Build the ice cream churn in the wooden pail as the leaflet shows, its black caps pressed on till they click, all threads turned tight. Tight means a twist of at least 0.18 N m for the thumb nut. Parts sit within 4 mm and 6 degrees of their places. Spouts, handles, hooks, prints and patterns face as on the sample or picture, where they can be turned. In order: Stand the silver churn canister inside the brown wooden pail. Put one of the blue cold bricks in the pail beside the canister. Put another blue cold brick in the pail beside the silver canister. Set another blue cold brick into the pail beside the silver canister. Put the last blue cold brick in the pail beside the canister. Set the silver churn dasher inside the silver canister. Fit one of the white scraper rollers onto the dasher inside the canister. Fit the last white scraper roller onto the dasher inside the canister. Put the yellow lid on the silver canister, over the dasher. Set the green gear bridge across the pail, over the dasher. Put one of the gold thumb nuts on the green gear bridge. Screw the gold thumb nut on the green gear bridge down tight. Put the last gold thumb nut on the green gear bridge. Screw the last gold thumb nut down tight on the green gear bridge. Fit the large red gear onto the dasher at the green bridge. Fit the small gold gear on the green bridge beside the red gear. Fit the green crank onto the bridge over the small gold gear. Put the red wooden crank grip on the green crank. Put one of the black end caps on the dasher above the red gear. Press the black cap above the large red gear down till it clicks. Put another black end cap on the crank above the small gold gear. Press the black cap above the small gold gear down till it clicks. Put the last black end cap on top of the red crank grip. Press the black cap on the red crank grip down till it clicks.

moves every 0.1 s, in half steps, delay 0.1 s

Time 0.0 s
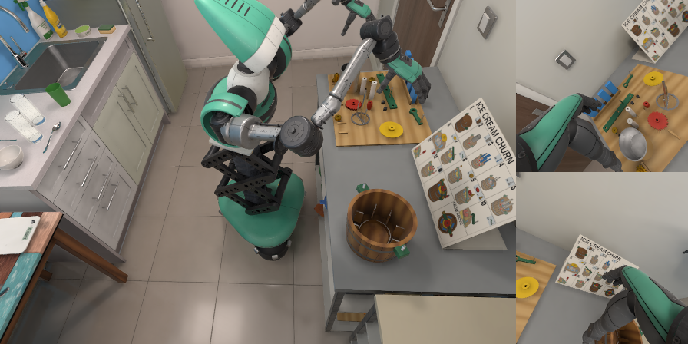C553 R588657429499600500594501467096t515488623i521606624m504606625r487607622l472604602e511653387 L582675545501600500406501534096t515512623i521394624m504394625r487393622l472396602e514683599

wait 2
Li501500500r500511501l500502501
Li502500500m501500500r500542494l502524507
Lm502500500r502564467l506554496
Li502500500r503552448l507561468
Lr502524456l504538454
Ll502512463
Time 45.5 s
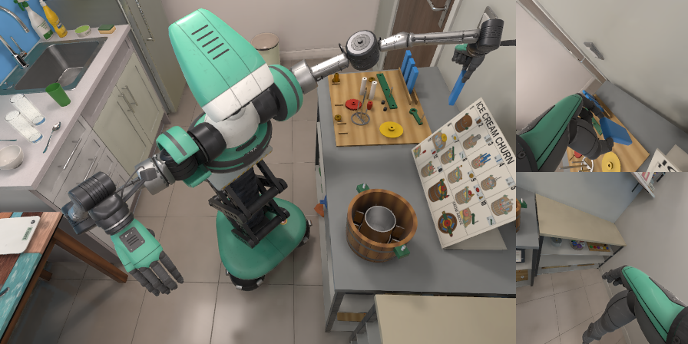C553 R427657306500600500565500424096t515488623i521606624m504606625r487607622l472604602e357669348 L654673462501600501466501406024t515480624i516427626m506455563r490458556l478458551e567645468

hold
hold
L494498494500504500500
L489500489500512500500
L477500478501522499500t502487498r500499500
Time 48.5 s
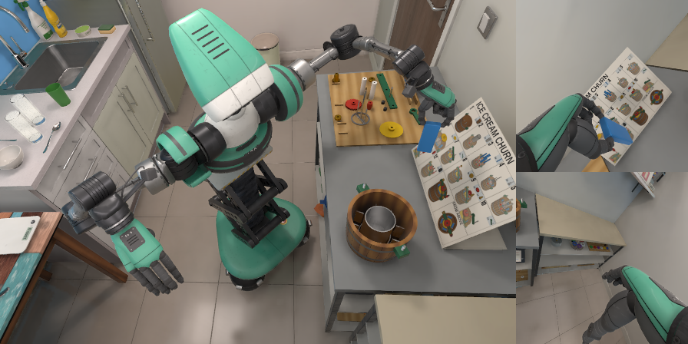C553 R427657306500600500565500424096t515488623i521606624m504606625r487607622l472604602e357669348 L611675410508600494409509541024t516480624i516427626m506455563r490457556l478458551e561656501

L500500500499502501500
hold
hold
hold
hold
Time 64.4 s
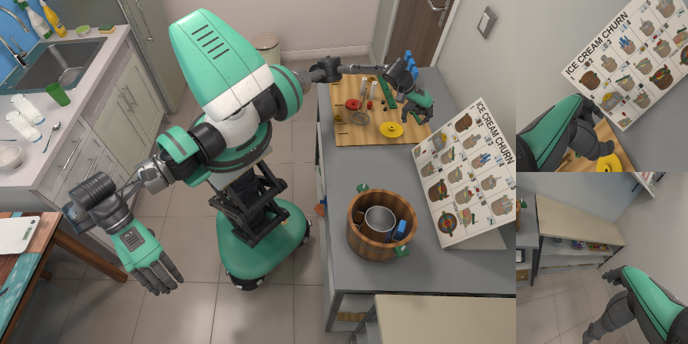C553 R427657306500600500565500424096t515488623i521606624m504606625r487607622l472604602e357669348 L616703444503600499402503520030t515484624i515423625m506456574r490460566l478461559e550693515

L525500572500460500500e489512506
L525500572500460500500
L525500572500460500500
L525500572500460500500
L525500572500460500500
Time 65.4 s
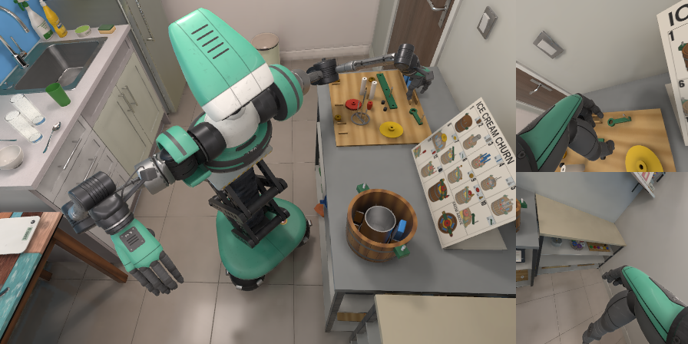C553 R427657306500600500565500424096t515488623i521606624m504606625r487607622l472604602e357669349 L629703480502600500412502453030t515484624i515423625m506456574r490460566l478461559e547696516

L526500570501460499500
L526500570501460501500
L525500569500460500500
L523500570500460500500
L523500570501460499500
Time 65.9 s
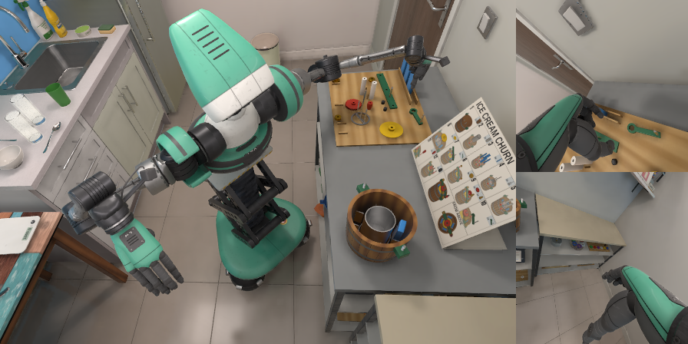C553 R427657306500600500565500424096t515488623i521606624m504606625r487607622l472604602e358670348 L635703498502600500433501425030t515484624i515423625m506456574r490460566l478461559e549692516

L525500572501460499500
L526500570501460499500
L525500569500460500500
L525500569501460501500
L525502566501462501500
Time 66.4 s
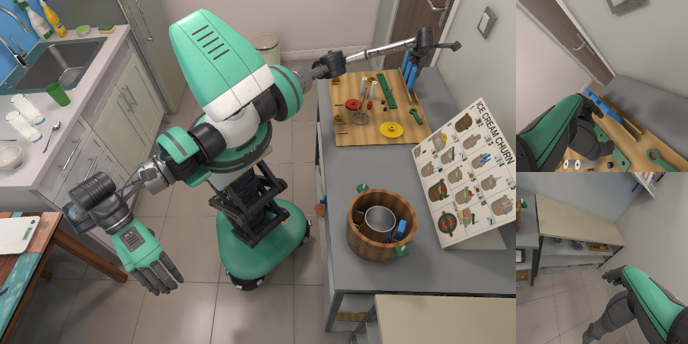C553 R427657306500600500565500424096t515488623i521606624m504606625r487607622l472604602e358670348 L642703516502600500463501407030t515484624i515423625m506456574r490460566l478461559e553685513

L525500563501464499500
L520500554501470499500
L513498541501478499500
L509498525501486499500
L504498513500492500500
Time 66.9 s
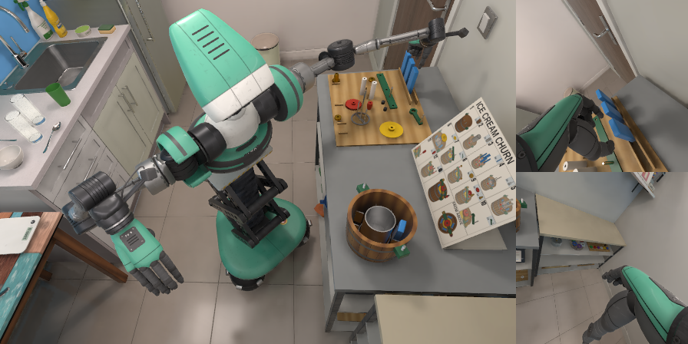C553 R427657306500600500565500424096t515488623i521606624m504606625r487607622l472604602e358670348 L647704530502600501491501400030t515484624i515423625m506456574r490460566l478461559e559672508

hold
hold
L500500500
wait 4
L500502500
hold
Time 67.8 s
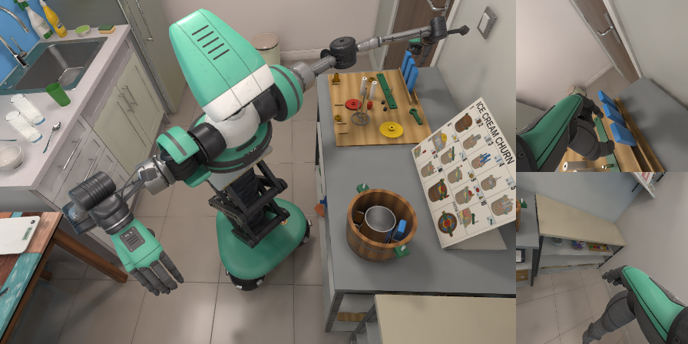C553 R427657306500600500565500424096t515488623i521606624m504606625r487607622l472604602e358670348 L647703532502600501494501400030t515484624i515423625m506456574r490460566l478461559e560670506

hold
hold
L499508499
L499518499
L500524500
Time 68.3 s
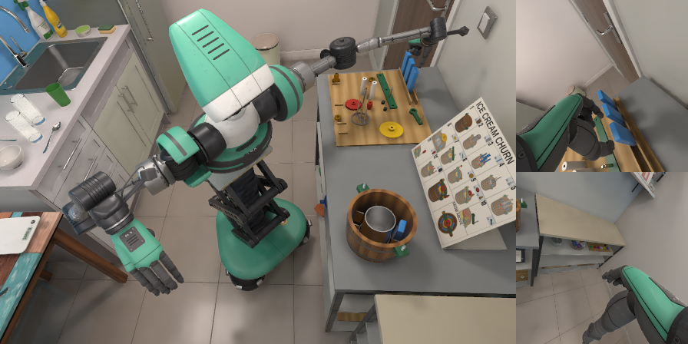C553 R427657306500600500565500424096t515488623i521606624m504606625r487607622l472604602e358670348 L647705532501600501494501400030t515484624i515423625m506456574r490460566l478461559e560670506

L501524501
hold
hold
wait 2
L500500500
hold
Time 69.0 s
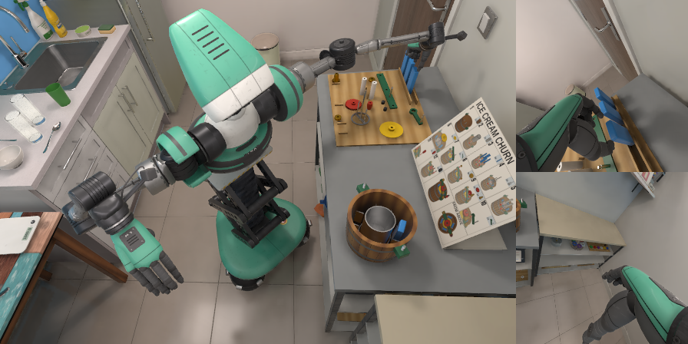C553 R427657306500600500565500424096t515488623i521606624m504606625r487607622l472604602e358670348 L647709532502600501494501400030t515484624i515423625m506456574r490460566l478461559e560672507

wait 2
L500504500
L500508500500502500500
L500516500
L500520500
L500522500
L500520500
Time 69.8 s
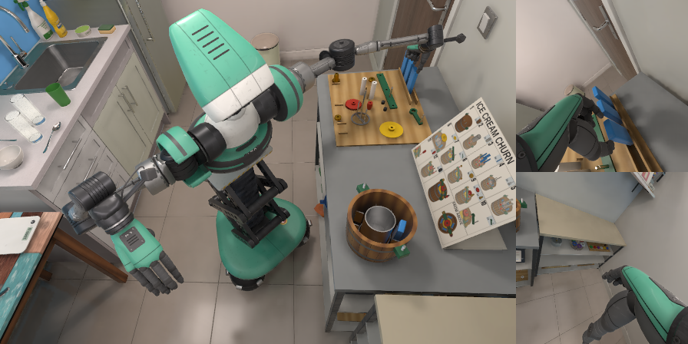C553 R427657306500600500565500424096t515488623i521606624m504606625r487607622l472604602e358670348 L647712532501600501493501400030t515484624i515423625m506456574r490460566l478461559e559673507

L500516500
L500512500
L500506500
L500504500
hold
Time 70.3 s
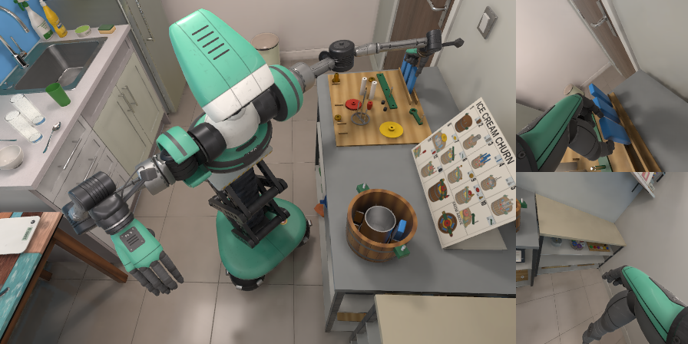C553 R427657306500600500565500424096t515488623i521606624m504606625r487607622l472604602e358670348 L648715532501600501493501400030t515484624i515423625m506456574r490460566l478461559e559674508

hold
hold
Lt500495500i500505500
hold
Lt500495500i500505500
Lt500498500i500501500
